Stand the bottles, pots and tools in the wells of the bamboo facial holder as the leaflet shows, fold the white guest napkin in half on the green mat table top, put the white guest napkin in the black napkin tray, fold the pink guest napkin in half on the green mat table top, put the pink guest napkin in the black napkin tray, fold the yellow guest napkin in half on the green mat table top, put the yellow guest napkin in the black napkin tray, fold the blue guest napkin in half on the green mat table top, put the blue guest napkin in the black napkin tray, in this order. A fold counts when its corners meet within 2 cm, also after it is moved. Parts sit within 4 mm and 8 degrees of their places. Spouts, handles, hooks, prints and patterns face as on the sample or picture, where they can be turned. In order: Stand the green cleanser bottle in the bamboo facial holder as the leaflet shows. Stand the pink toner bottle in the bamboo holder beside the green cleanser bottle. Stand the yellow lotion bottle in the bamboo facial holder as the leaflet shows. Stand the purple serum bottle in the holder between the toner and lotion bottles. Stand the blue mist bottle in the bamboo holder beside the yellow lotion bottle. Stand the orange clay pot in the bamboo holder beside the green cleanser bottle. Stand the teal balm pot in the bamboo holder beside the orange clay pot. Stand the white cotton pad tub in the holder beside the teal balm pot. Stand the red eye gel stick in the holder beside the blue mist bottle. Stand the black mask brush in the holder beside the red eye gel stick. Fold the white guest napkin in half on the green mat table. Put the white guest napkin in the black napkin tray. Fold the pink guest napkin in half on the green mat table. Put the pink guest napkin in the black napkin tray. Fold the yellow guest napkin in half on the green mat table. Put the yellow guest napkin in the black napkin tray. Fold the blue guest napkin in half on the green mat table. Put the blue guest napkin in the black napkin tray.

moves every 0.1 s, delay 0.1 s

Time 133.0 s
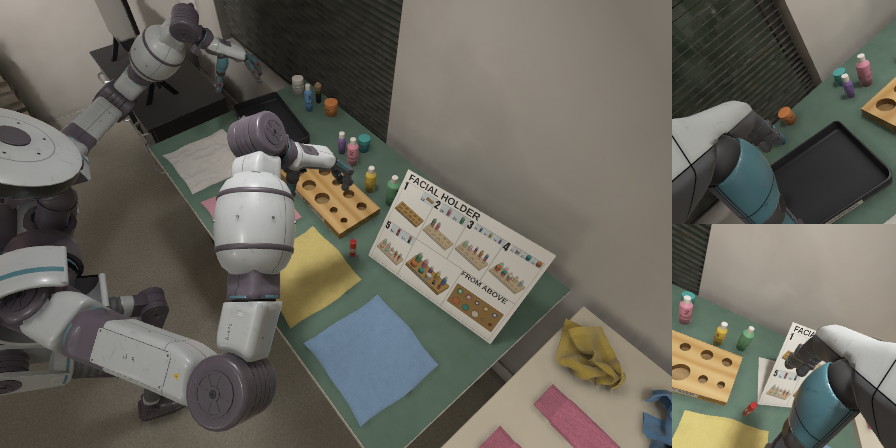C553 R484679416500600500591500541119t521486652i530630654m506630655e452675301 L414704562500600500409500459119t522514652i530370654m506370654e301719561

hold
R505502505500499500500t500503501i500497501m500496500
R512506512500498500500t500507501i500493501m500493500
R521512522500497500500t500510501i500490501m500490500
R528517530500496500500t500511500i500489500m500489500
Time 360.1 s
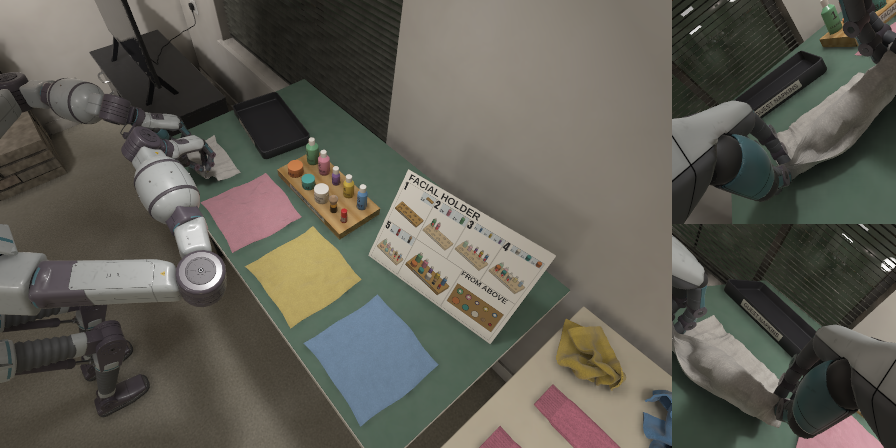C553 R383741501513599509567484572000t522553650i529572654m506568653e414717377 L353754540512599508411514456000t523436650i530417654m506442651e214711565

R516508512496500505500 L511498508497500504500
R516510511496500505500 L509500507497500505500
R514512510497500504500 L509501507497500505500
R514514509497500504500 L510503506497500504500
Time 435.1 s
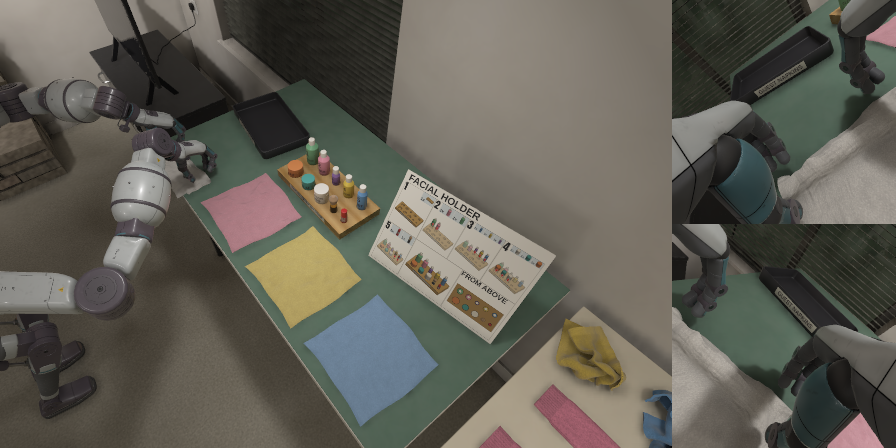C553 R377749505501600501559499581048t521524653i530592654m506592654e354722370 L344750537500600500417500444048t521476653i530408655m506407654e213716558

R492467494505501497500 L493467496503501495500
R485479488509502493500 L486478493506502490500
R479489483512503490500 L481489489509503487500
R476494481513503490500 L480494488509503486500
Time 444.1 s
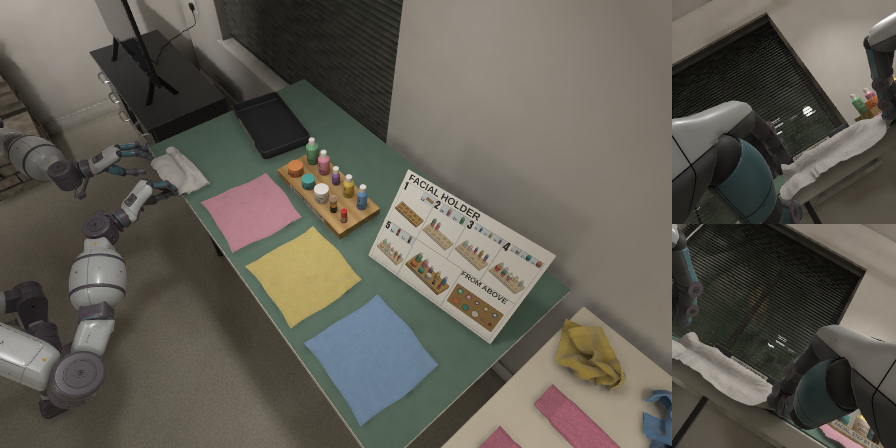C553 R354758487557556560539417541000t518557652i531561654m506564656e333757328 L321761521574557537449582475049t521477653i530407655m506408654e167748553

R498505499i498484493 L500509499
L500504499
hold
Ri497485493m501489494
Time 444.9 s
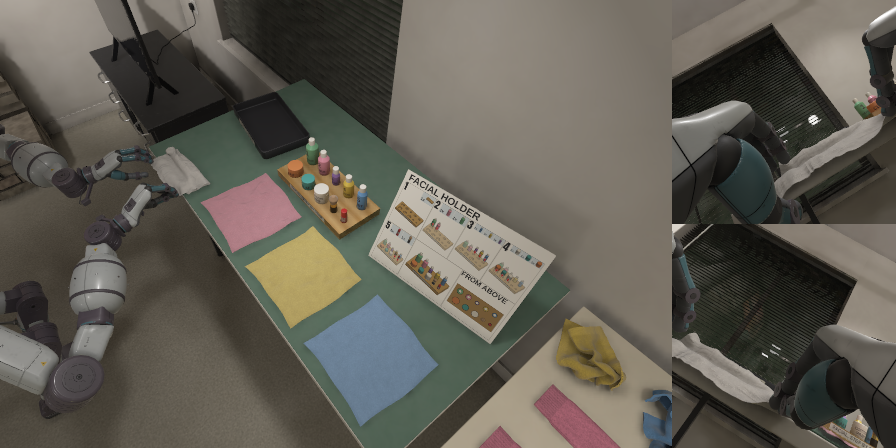C553 R353760486558553562536415538000t518558651i531558654m505565656e331759327 L321763521575553538452584476049t521477653i530408655m506408654e166750552

Rt504471503i499529501m500522501
Rt506469504i499530502m501517499
Rt502477501i499520500m501515499
Rt500489500
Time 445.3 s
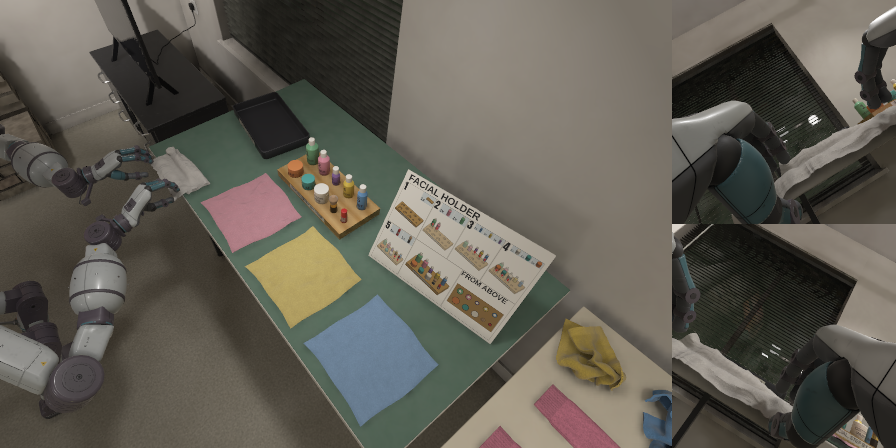C553 R353759486558553562536415538040t522528654i530589655m506587654e331759327 L321763521575553538452584476049t521477653i530408655m506408654e166750552

Rm500505500
Rt499499500
hold
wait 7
R500501500 L502501502
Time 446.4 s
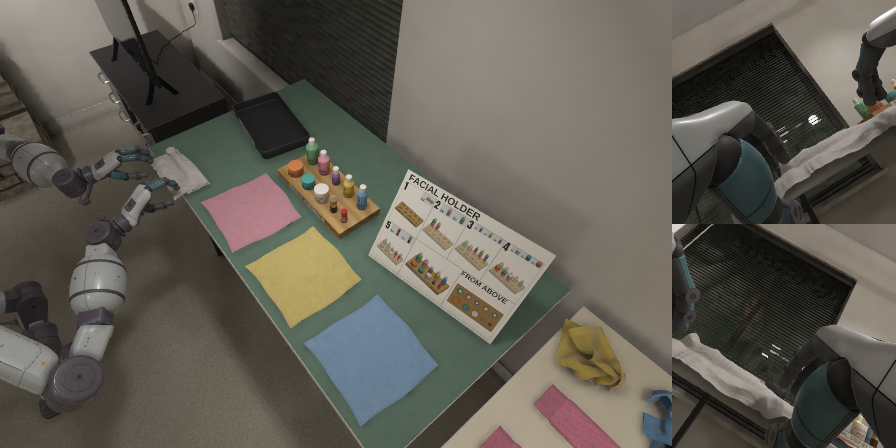C553 R353759486558553562536415538048t521523653i530592655m506592654e331759327 L321763521575554538452584476049t521477653i530408655m506408654e166750552

R500502501e501498501 L504501503
R500503502 L506501505
R500503502 L507500505
R499505502 L507501505
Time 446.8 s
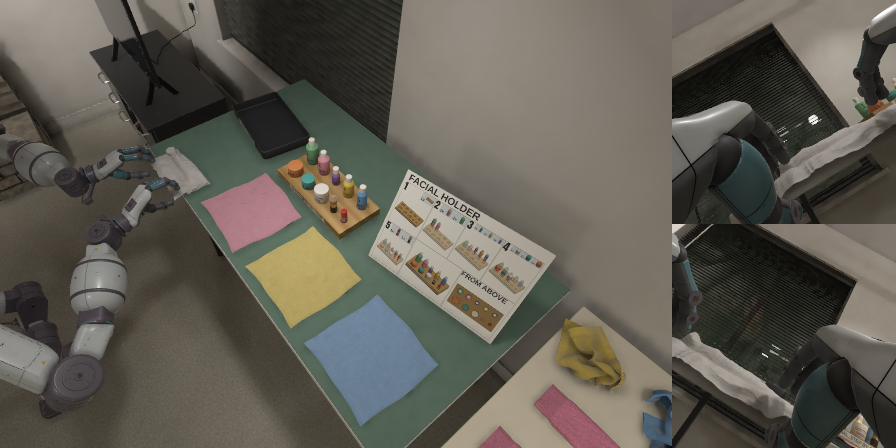C553 R353760487558553562536415538048t521523653i530592655m506592654e331759328 L323764522575554538452584476049t521477653i530408655m506408654e168750551

R500504501 L506500505e505498502
R500503501 L505500504e504498502
L503500503e503499501
Le501500500
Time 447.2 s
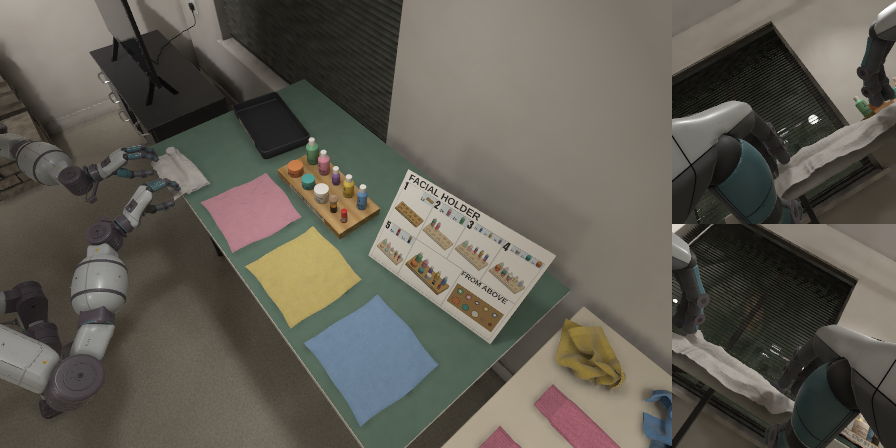C553 R353762487558553562536415538048t521523653i530592655m506592654e331760328 L325764524575553538452584476049t521477653i530408655m506408654e169750552

R500500500
L500500500
hold
R501501501 L502500501
R507500505 L507499504
R512500508 L512498508
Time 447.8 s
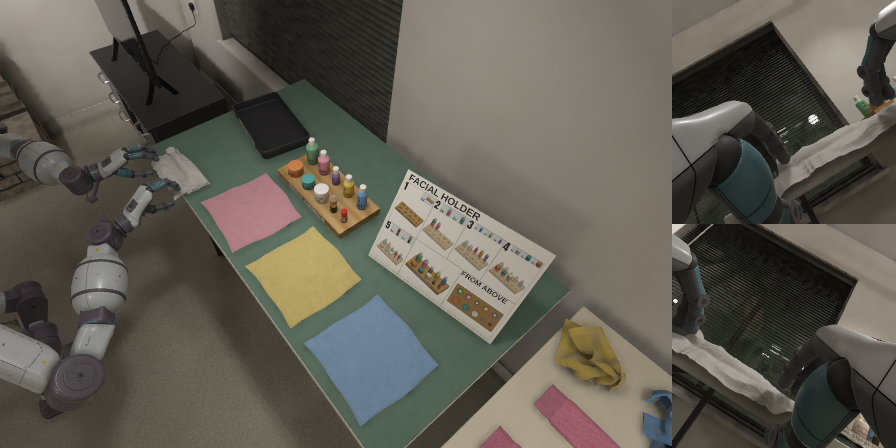C553 R353762488558553562536415538048t521523653i530592655m506592654e331760328 L325764524575554538452584476049t521477653i530408655m506408654e169750552

R513500509 L514499509
R510501507e503498506 L511500507
R505499504e502497503 L505499503
Re501498501
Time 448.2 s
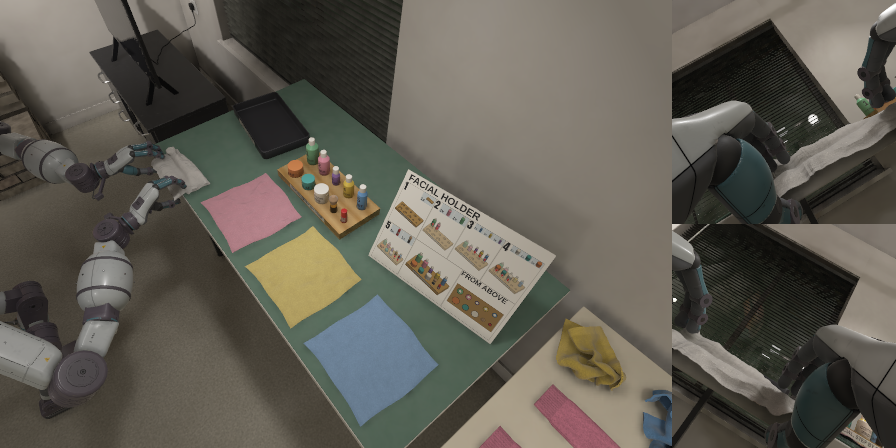C553 R358762491558553562536415538048t521523653i530592655m506592654e332760331 L331763527575554538452584476049t521477653i530408655m506408654e173750552

hold
L500501500
hold
Rt500501500i500499500 Lt501499500i500501500
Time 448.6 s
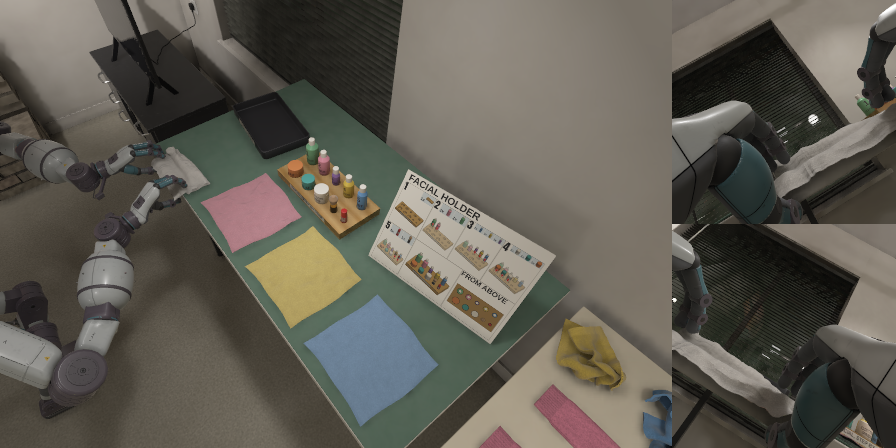C553 R358762491558553562536415538048t521523653i530592655m506592654e332760331 L331763527575554538452584476049t521477653i530408655m506408654e173750552

Rt500505500i500496500m500496500 Lt501495500i500504500m500504500
Rt500506500i500495500m500495500 L499499500t500494500i500505500m500505500
R499499499t500506500i500495500m500495500 L499499499t500495500i500505500m500505500
Rt500505500i500495500m500495500 L499498499t500496500i500505500m500505500
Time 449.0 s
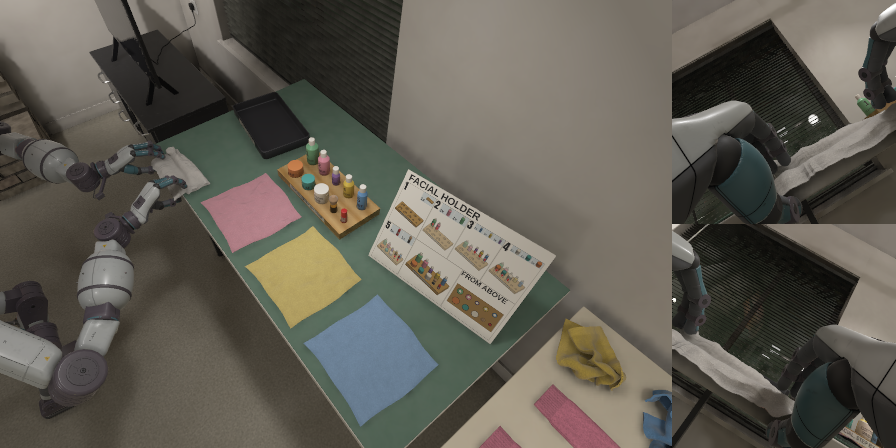C553 R358762491558553562536415538040t521528653i530588655m506588654e332759331 L330763527575553538452584476040t521472653i530412655m506412654e173750552

R499499499t500504500i500495500m500495500 L499499499t500496500i500505500m500505500
R499499500t500504500i500495500m500495500 L499499500t500496500i500506500m500505500
R499498499t500505500i500494500m500495500 L499499500t500496500i500506500m500505500
R499498499t500505500i500494500m500495500 L499498499t500496500i500506500m500505500
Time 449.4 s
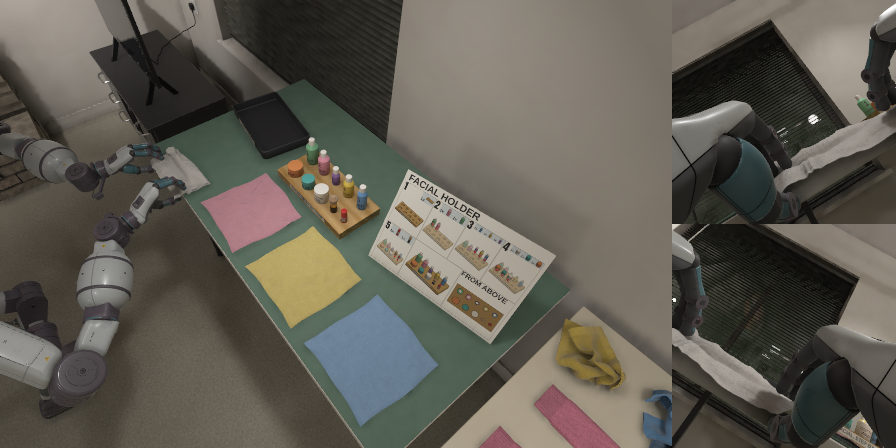C553 R358761491558553562536415538028t522534654i530581655m506582654e332759331 L330762527575554538452584476028t522467653i530419655m506418654e172750552

R499499499t500505500i500494500m500495500 Lt500495500i500506500m500505500
R498499500t500505500i500494500m500495500 L499499499t500495500i500506500m500505500
R498499500t500505500i500494500m500495500 Lt500495500i500506500m500505500e500497502
R499498499t500505500i500494500m500495500 L498499499t500495500i500506500m500505500
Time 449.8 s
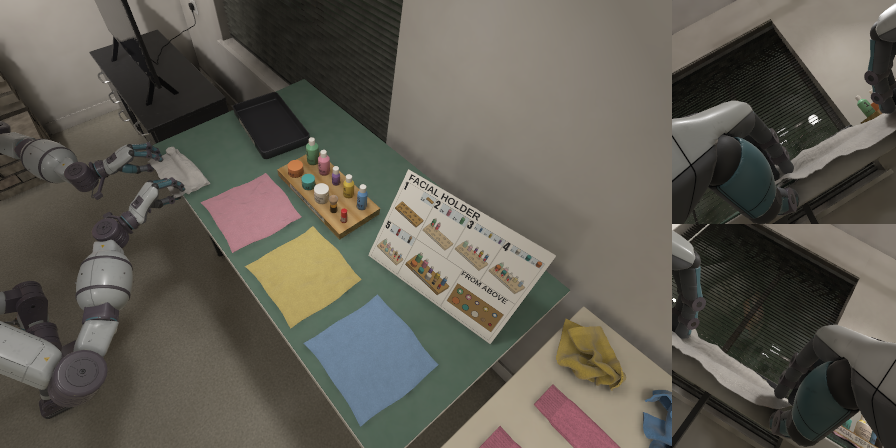C553 R357761490558553562536415538016t522539654i530575655m506576654e332759331 L330762527575553538452584476018t522463653i530425655m506424654e172750552

R499499499t500505500i500494500m500495500 Lt500495500i500506500m500505500
R499499499t500505500i500494500m500495500 L499498499t500495500i500506500m500505500
R499499499t500505500i500494500m500495500 L499498499t499495500i500506500m500505500
R499498499t499505500i500493500m500495500 Lt499495500i500507500m500505500
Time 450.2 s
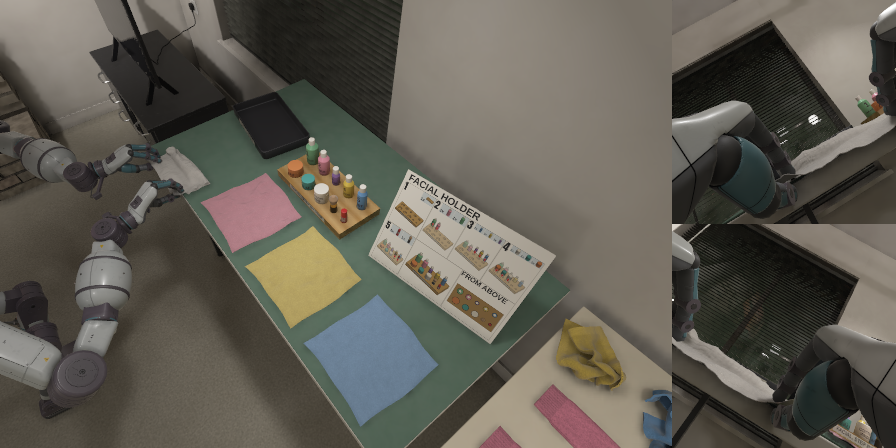C553 R357760490558553562536415538002t522546654i530567655m506569655e332759330 L329761526575553538452584476004t522456654i530433655m506431655e172749552

Rt499506500i500494499m500495500 Lt500495500i500507499m500505500
Rt500506500m500495500 Lt500494500m500505500
Rt500504499m500494500 L500500500t500493500m500505500
Rt501507498i500496499m500498499 Lt500495499m500502500
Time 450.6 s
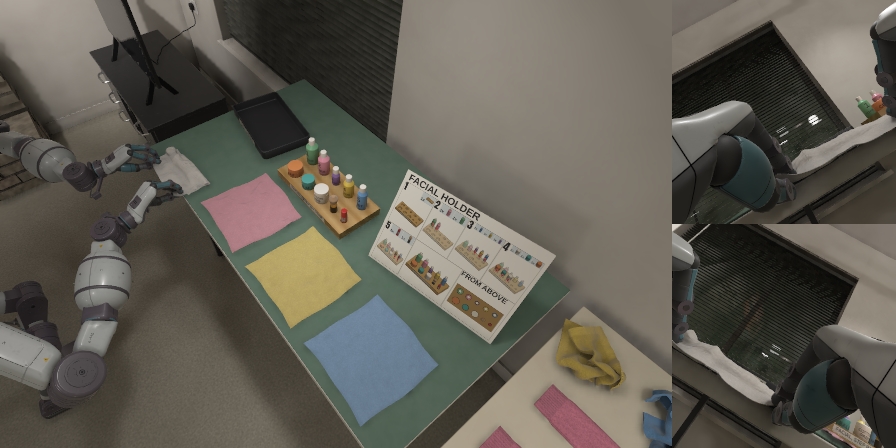C553 R356760490558553562536415538000t521546655i530564655m506565656e332759330 L329761526576553538452585476000t521454655i530436655m506436655e172749552

Rt501517495i499490496m500496497 Lt501489496i499508497m500504498
Rt503526491i499485494m500494496 Lt501489496
Rt503530489i499481492m500492496
Ri499480492 Lt501488497i500509497
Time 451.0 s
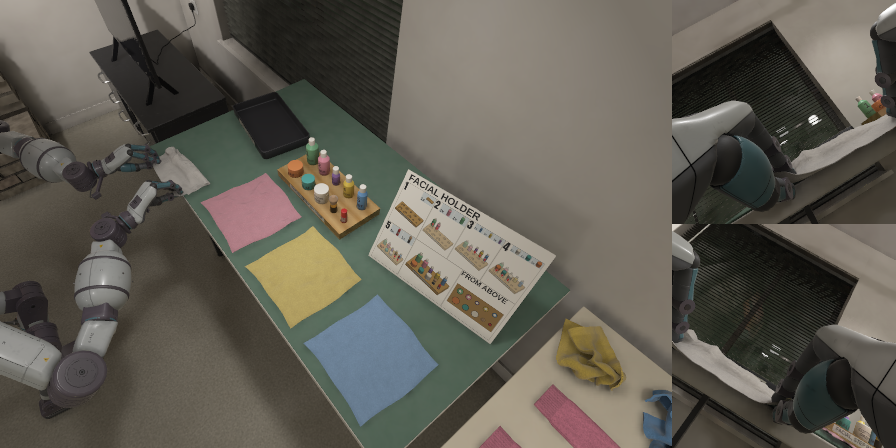C553 R357760490558553562536415538000t521548654i530564655m506564654e332759330 L329761526576553538452585476000t521453654i530436655m506437655e172749552

Lt502487496m500504498
Ri493486494 Lt502486496i499510496
Lt502485495i499511496m501504498
hold
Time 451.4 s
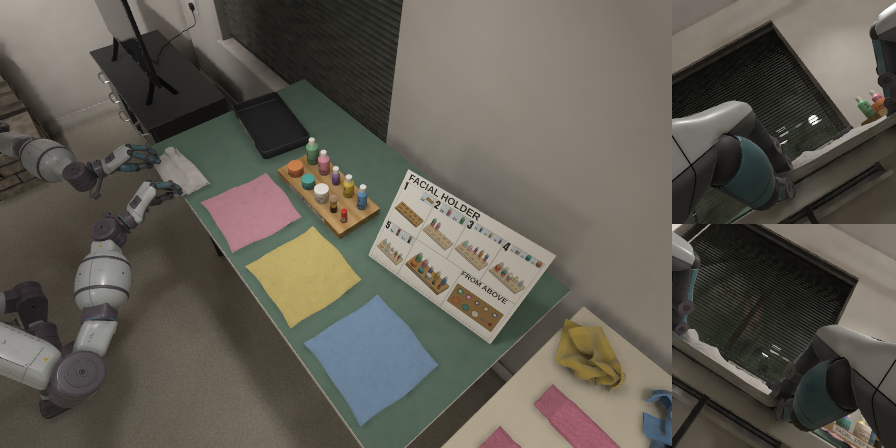C553 R356760490558553562536415538000t519551653i533560654m505564654e332759330 L329761526576553538452585476000t520452654i530436655m505437655e172749552

Ri496485493 Lt502484495i499512496m501505498
Lt502483495i498513496
Lt502482494i498513495
Lt503481494m500506497
